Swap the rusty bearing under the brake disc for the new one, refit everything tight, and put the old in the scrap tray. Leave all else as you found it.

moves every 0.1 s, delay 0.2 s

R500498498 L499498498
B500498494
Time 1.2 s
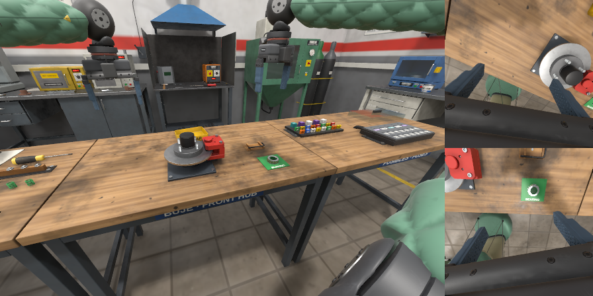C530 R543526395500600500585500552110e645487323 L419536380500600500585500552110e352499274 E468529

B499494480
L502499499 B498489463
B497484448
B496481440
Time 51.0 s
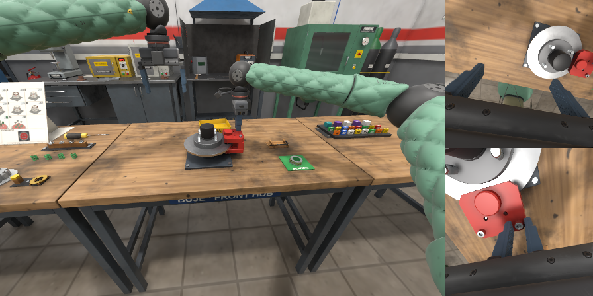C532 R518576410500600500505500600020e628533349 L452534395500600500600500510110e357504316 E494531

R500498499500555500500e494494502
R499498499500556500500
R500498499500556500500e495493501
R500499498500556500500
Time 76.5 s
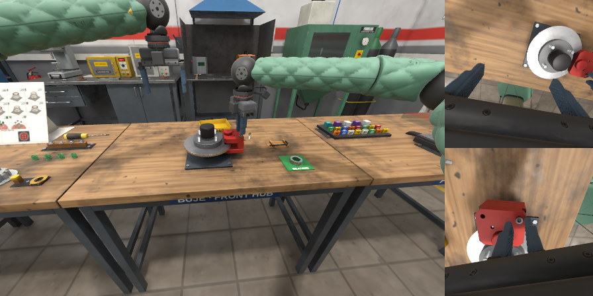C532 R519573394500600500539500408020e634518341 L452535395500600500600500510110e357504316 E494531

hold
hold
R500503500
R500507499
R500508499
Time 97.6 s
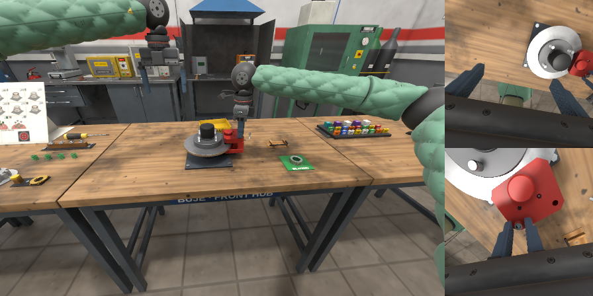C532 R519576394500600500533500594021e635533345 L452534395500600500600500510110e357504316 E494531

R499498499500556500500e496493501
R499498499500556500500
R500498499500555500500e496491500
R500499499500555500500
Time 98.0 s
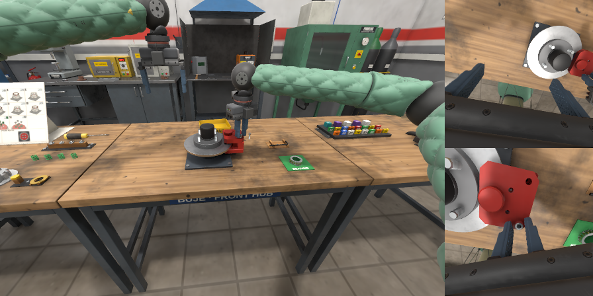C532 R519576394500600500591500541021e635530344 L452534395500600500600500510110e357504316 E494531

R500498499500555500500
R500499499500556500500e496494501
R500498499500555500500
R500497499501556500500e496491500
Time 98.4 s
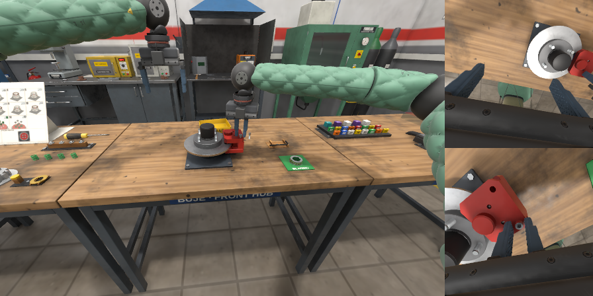C532 R519576394500600500593500463021e634525343 L452534395500600500600500510110e357504316 E494531

R500499499501555500500
R499498499500551500500e495493501
R500499498500533500500
R500498499500513500500
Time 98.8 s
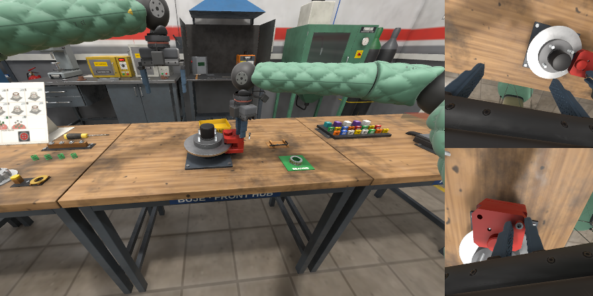C532 R519576394500600500538500408021e634521342 L452534395500600500600500510110e357504316 E494531

hold
R500499499500500500480
hold
hold
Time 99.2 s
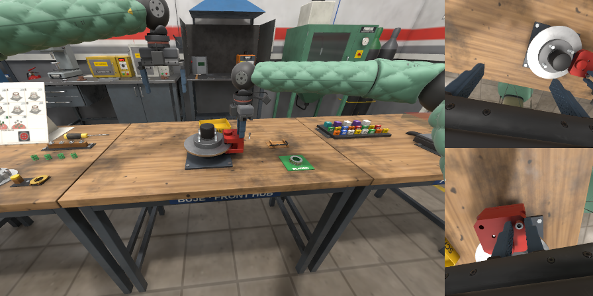C532 R519576394500600500518500402021e634519341 L452534395500600500600500510110e357504316 E494531

hold
R499498499500496500500
R499499499500477500500e498506504
R499499499500457501500
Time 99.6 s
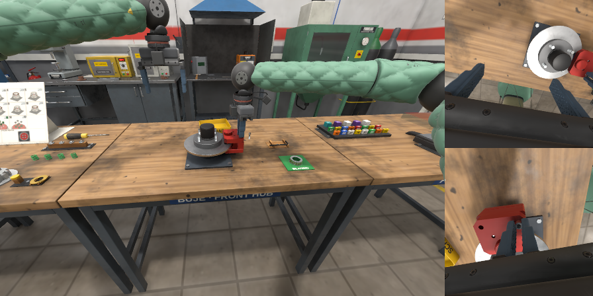C532 R519576394500600500519500402011e634519341 L452534395500600500600500510110e357504316 E494531

R499499499500448501500
R500499499500445500500e497515507
R499499499501444500500
R499499499500444500500e497512506
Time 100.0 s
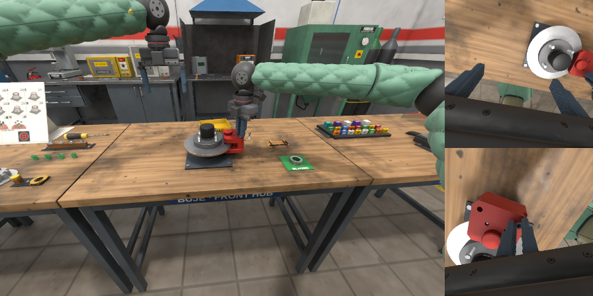C532 R519576394500600500571500430011e634522342 L452534395500600500600500510110e357504316 E494531

R499499499500445500500
R499499499500445500500e497513506
R499499499500444500500
R499499499500445500500e497511505
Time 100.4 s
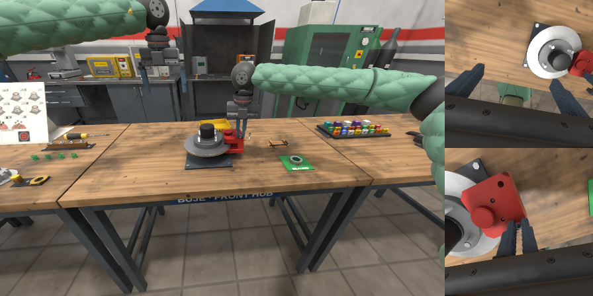C532 R519576394500600500600500504011e634526343 L452534395500600500600500510110e357504316 E494531

R499499499500444500500
R499499499500444500500
R499499499500444500500e498513505
R499499499500445500500
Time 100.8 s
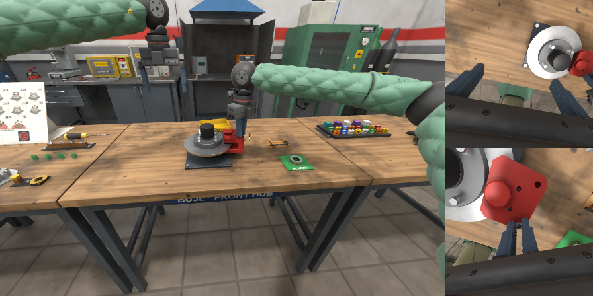C532 R519576394500600500567500575011e634530344 L452534395500600500600500510110e357504316 E494531

R499499499500445500500e496510505
R499499499500445500500
R499499499500444500500
R499499499500446500500e496511505
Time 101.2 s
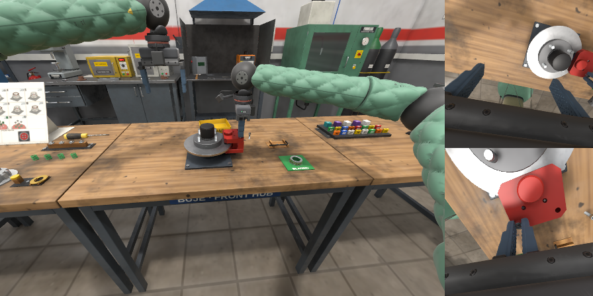C532 R519576394500600500492500600011e634534345 L452534395500600500600500510110e357504316 E494531

R499499499500445501500
R499499499500444500500e497510504
R499499499500444500500
R499499499500445500500e497511504
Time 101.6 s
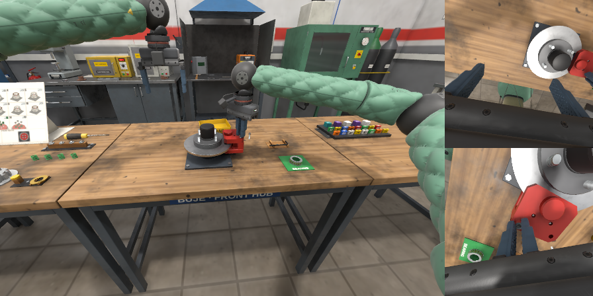C532 R519576394500600500423500563011e634538346 L452534395500600500600500510110e357504316 E494531

R499499499500444500500
R499499499500444500500e496509504
R499499499500444500500
R499499499500449500500
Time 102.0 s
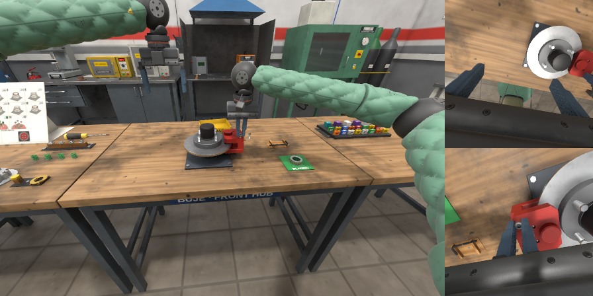C532 R519576394500600500401500488011e634541347 L452534395500600500600500510110e357504316 E494531

R499499499500467500500
Re496503503
hold
R499499499500500500500
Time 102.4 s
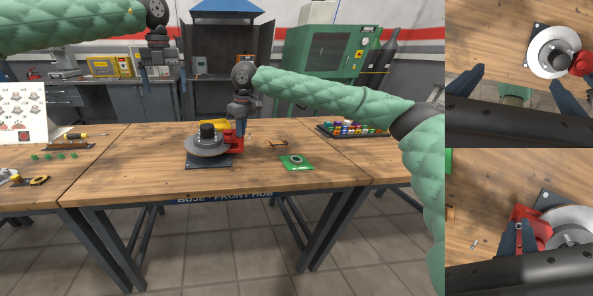C532 R519576394500600500424500435011e634543348 L452534395500600500600500510110e357504316 E494531

hold
hold
R499499499500501500510
hold
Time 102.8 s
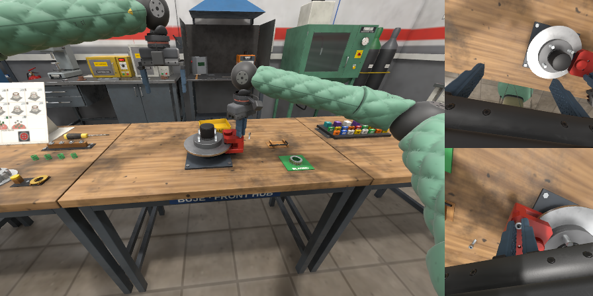C532 R519576394500600500425500434011e634543348 L452534395500600500600500510110e357504316 E494531

hold
hold
R500498499500504500500
R501498499500522500500
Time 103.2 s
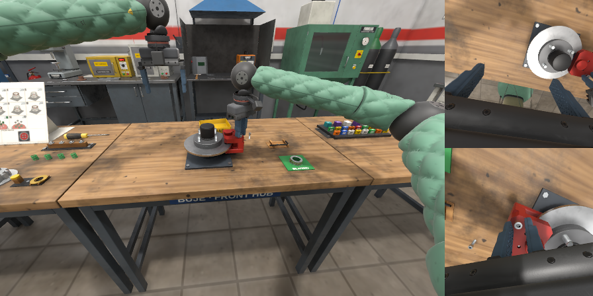C532 R519576394500600500424500435021e634543347 L452534395500600500600500510110e357504316 E494531

R500498499500542500500e498497501
R500498499500553500500
R500498499500555500500e497495501
R500499499500556500500
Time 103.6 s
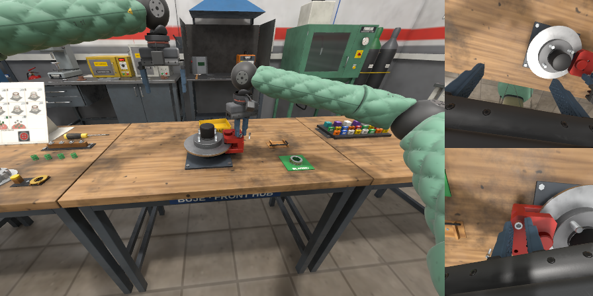C532 R519576394500600500405500470021e634542347 L452534395500600500600500510110e357504316 E494531

R500498499500555500500e497494501
R500499499500555500500
R500498498500556500500
R499499498500555500500e497496501
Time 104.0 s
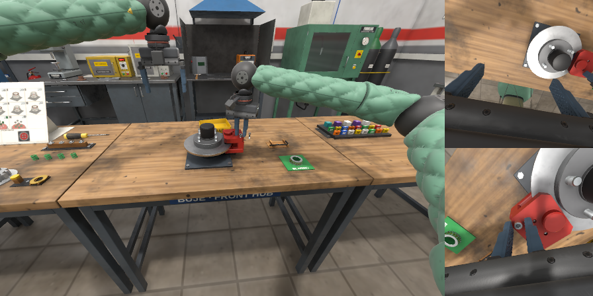C532 R519576394500600500412500548021e634539346 L452534395500600500600500510110e357504316 E494531

R499498499500555500500
R500498499500556500500e496493501
R500498499500556500500
R500499499500555500500
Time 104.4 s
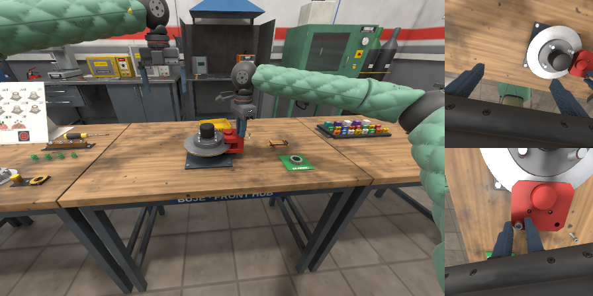C532 R519576394500600500474500597021e634536346 L452534395500600500600500510110e357504316 E494531

R499499499500555500500e496493501
R500498499500555500500
R500498499500556500500
R500499499500555500500e496494501
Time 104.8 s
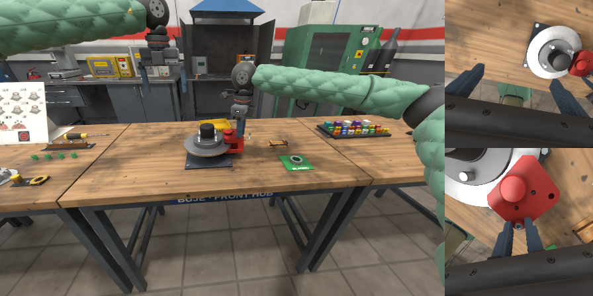C532 R519576394500600500552500586021e635532345 L452534395500600500600500510110e357504316 E494531

R500498499500555500500
R500498499500556500500
R500499499500556500500e495493501
R499499499500556500500
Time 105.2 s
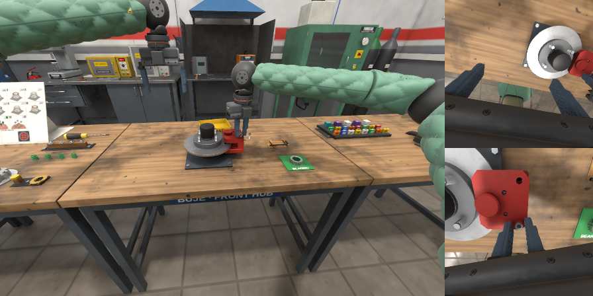C532 R519576394500600500597500523021e635528344 L452534395500600500600500510110e357504316 E494531

R499498498500556500500e495491501
R500498498500554500500
R500498499500554500500e496492500
R500499499500556500500
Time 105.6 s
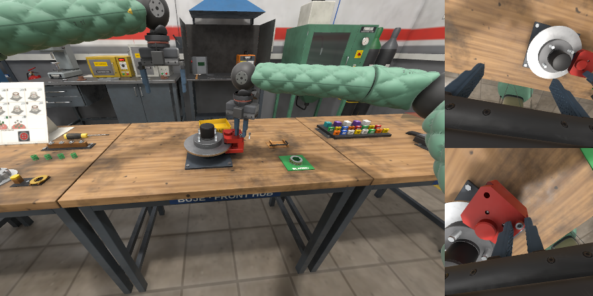C532 R519576394500600500584500445021e634524343 L452534395500600500600500510110e357504316 E494531

R500498499500551500500
R500498499500533500500e496496502
R500498499500513500500
hold
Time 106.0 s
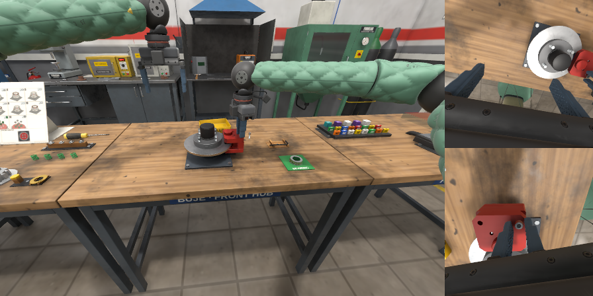C532 R519576394500600500524500403021e634520342 L452534395500600500600500510110e357504316 E494531

R500499499501500500480
hold
hold
hold
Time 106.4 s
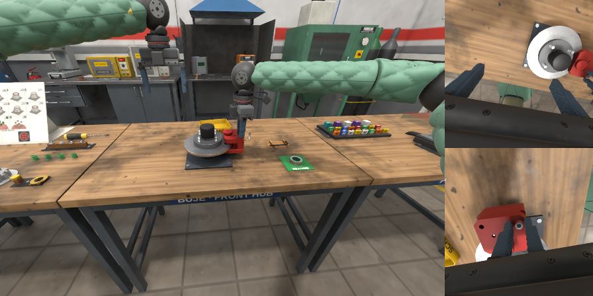C532 R519576394500600500519500402019e634519341 L452535395500600500600500510110e357504316 E494531

R500499499500496500500
R500499499500478500500
R500499499500458500500e497512506
R499499499500447500500
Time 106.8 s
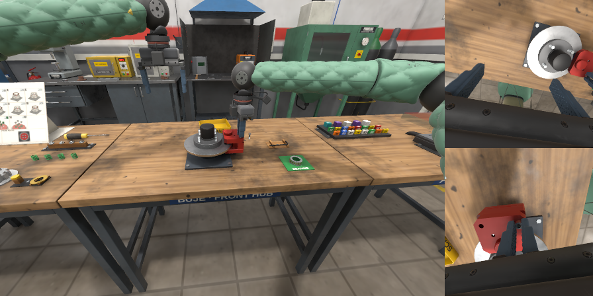C532 R519576394500600500524500403011e634519341 L452535395500600500600500510110e357504316 E494531

R499499499500446500500e496514507
R499499499500445500500
R500499499500445500500e496514507
R500499499500445500500
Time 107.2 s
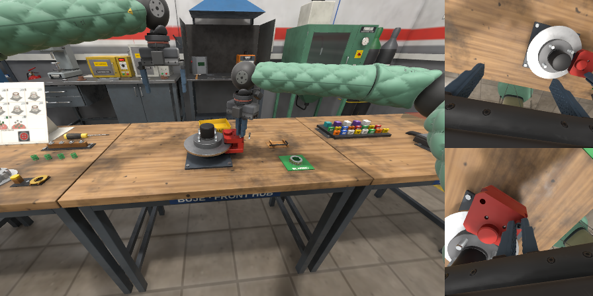C532 R519576394500600500584500446011e634523342 L452534395500600500600500510110e357504316 E494531

R499499499500445500500e496512506
R499499499500446500500
R499499499500445500500e496512506
R499499499500446500500
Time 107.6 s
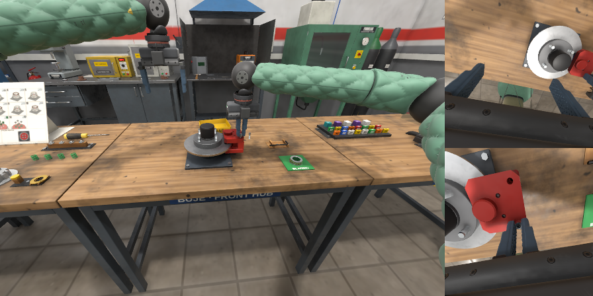C532 R519576394500600500597500523011e635527344 L452534395500600500600500510110e357504316 E494531

R499499499500445500500e496512506
R499499499500445500500
R499499499500444500500e497511505
R499499499500445500500
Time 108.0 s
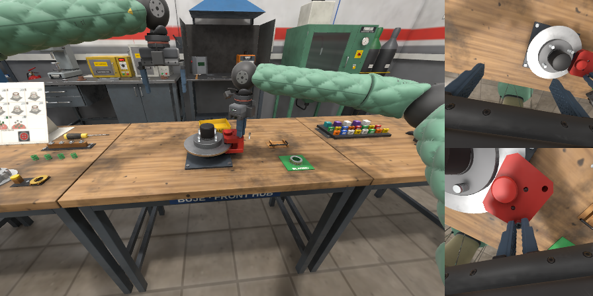C532 R519576394500600500551500586011e635531345 L452534395500600500600500510110e357504316 E494531

R499499499501445500500e496511505
R499499499500446500500
R499499499500445500500e495509505
R499499499500444500500
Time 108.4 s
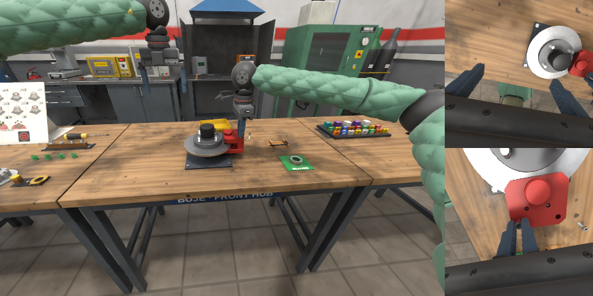C532 R519576394500600500475500597011e635535346 L452534395500600500600500510110e357504316 E494531

R499499499500445500500
R499498499500445501500e497511504
R500497499500445501500
R500496499501445500500e496509504
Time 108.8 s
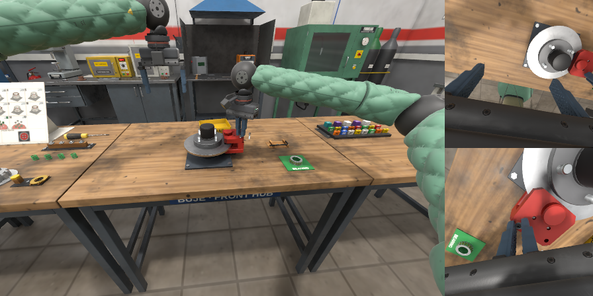C532 R519576394500600500412501548011e634539347 L452534395500600500600500510110e357504316 E494531

R499497499501445500500e496508504
R499496499500445500500
R500497499500448500500
R500498499500468500500
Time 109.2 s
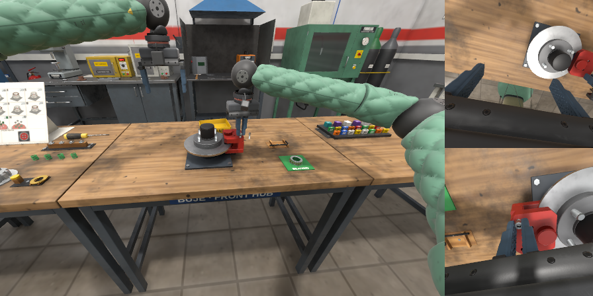C532 R519575394500600500404500471011e634541347 L452534395500600500600500510110e357504316 E494531

R500498499500487500500
hold
hold
hold
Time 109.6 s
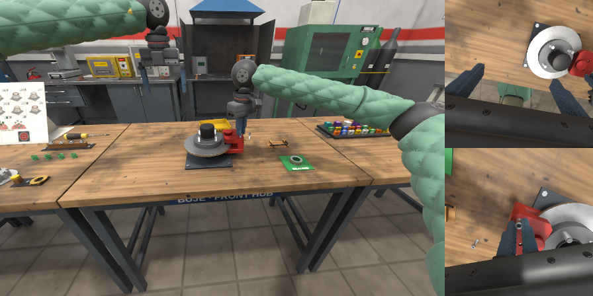C532 R519575394500600500423500436011e634543348 L452534395500600500600500510110e357504316 E494531

hold
R500493499e496497502
R500486499
R500477498
R500472498
R500469500500501500500
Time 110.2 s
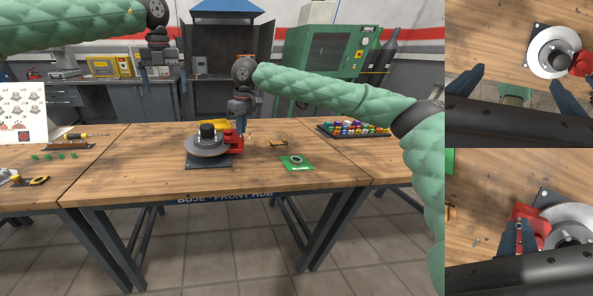C532 R519572394500600500423500437011e633541347 L452534395500600500600500510110e357504316 E494531

R500469503500504500500e491487503
R499476509500509500500
R500486514500513500500
R501493520500516500500
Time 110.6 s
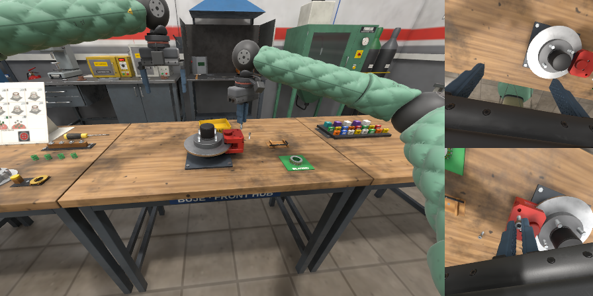C532 R519560395500600500421500439011e632536347 L452534395500600500600500510110e357504316 E494531

R502499525501518500500
R501504527501519499500
R501507527500520500500e487502508
R501510528500520500500e487503508
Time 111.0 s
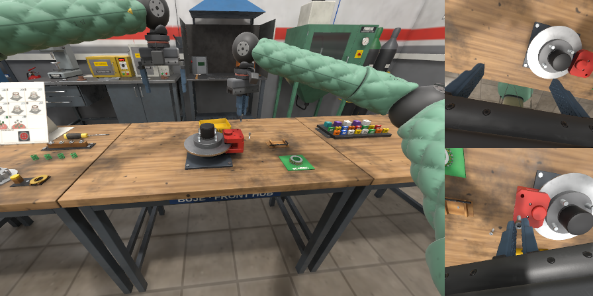C532 R520557403500600500409500458011e629534349 L452534395500600500600500510110e357504316 E494531

R502512528501519500500e488506508
R501517529501519500500e487509509
R501519528501519500500
R501521527501519500500
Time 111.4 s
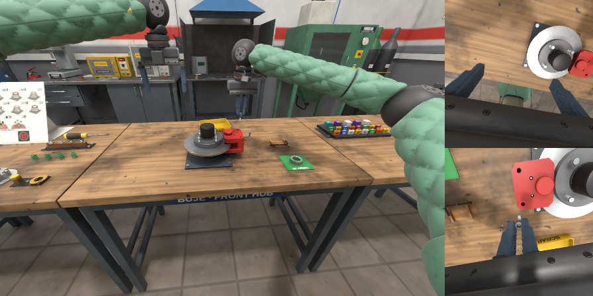C532 R520562415500600499401500485011e625534351 L452534395500600500600500510110e357504316 E494531

R501524527500519500500
R502529527500519500500
R501533525501519500500e485516510
R501537519501517500500e487517509
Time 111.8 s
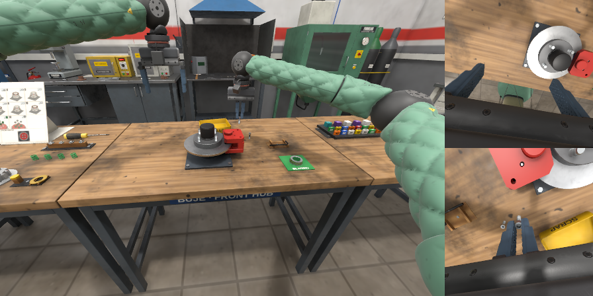C532 R521571428500600500401500513011e621538354 L452534395500600500600500510110e357504316 E494531

R501539514500514500500e489520508
R501534507500508500500
R500526502
R500517499
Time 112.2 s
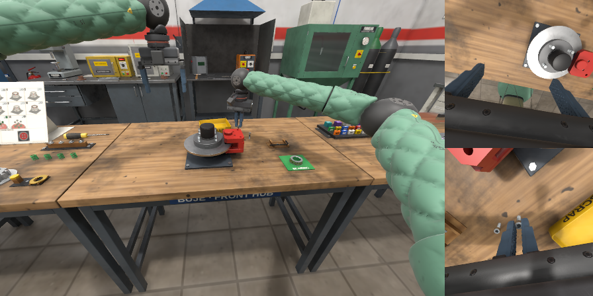C532 R521587437500600499407500537011e619544356 L452534395500600500600500510110e357503315 E494531

R500510498
R500504499
R500501499
hold
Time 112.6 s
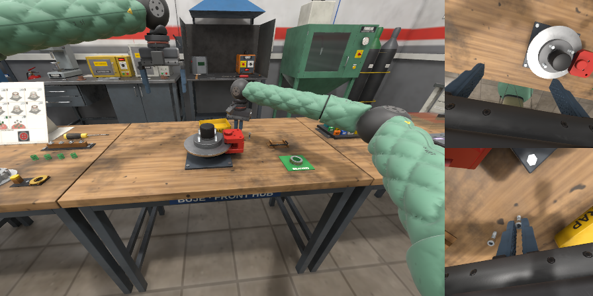C532 R521596437500600500408500539011e619549356 L452534395500600500600500510110e357504315 E494531

hold
R500501499500500500514
hold
hold
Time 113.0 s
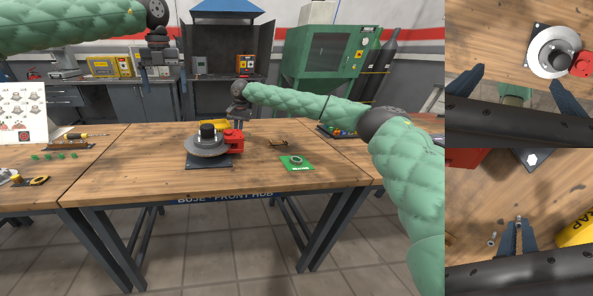C532 R521596438500600500408500539011e619549357 L452534395500600500600500510110e357504316 E494531

hold
hold
hold
hold
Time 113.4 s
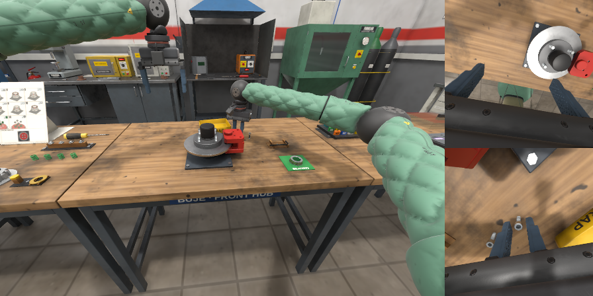C532 R521597437500600500408500539025e619549356 L452534395500600500600500510110e357504315 E494531

hold
R500493499
R500486499
R500475498500501500500e492491503
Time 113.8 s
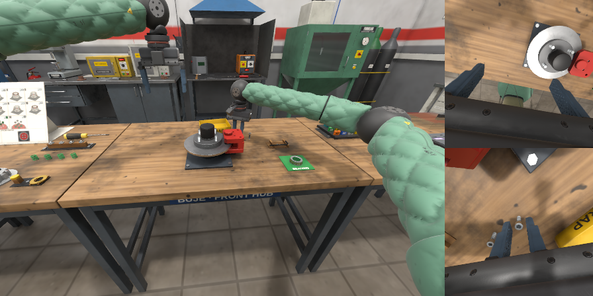C532 R521597437500600500408500539025e619549356 L452534395500600500600500510110e357504315 E494531

R499467496500503500540e494487501
R498462490500508500540e494485501
R496463485500514500540
R495468481500518500540
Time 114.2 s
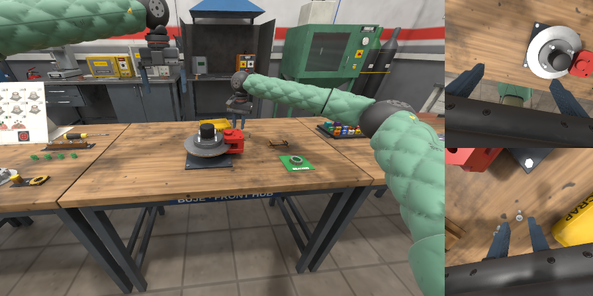C532 R521586436500600500409500542041e618545356 L452534395500600500600500510110e357504315 E494531

R495473479500519500539
R495480476500518500500
R494482475500519500500
R494485476500518500500e500494499
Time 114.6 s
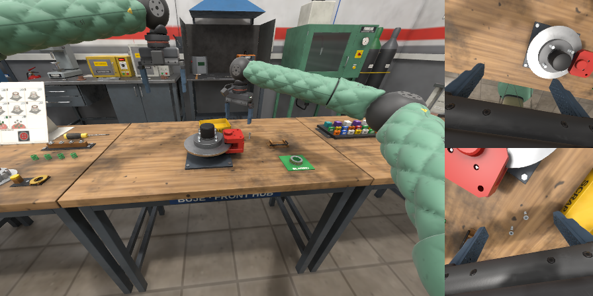C532 R519574429500600500423500564110e620538355 L452534395500600500600500510110e357504316 E494531

R494487476500518500500e500494499
R494490475500519500500e500495499
R494492476499519500500e500497499
R494493476499518500500e499498500
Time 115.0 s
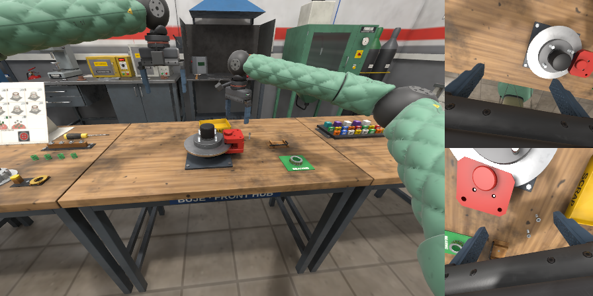C532 R516568419500600501443500582110e622535353 L452534395500600500600500510110e357504316 E494531

R494495476500518500500e500499500
R495496477500518500500e500499500
R495498479500518500500e500500500
R496499482500515500500e499502501
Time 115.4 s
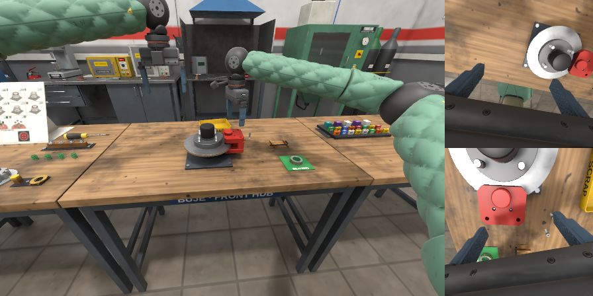C532 R514566409500600501467500594110e624532351 L452534395500600500600500510110e357504316 E494531

R497501486500512500500e499502501
R498503491499509500500
R499503494499506500500
R499502497
